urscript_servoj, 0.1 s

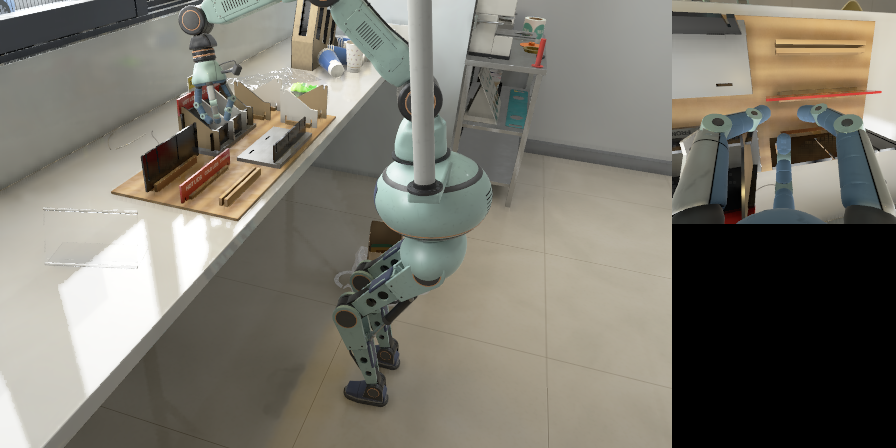R joints -15 31 75 12 79 -48, 478 186 1002, -28 17 -94, 51 86 1, 36, tips 0 -26 147, 23 13 147, -22 13 147. Torso joints 242. Base. Camera -254 1450 1544, 25 -82 -52, -95 -32 5
servoj([-0.2533, 0.5341, 1.3092, 0.2037, 1.3775, -0.8444])
rq_move(190)
set_thumb([0.000, -0.026, 0.147])
set_index([0.023, 0.013, 0.147])
set_middle([-0.022, 0.013, 0.147])
set_torso([0.242])
set_base([0.000, 0.000, 0.0000])

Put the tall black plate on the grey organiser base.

servoj([-0.2555, 0.5287, 1.3075, 0.2892, 1.2807, -0.4912])
set_index([0.022, 0.013, 0.147])
set_middle([-0.022, 0.013, 0.146])
set_base([0.000, 0.000, -0.0001])
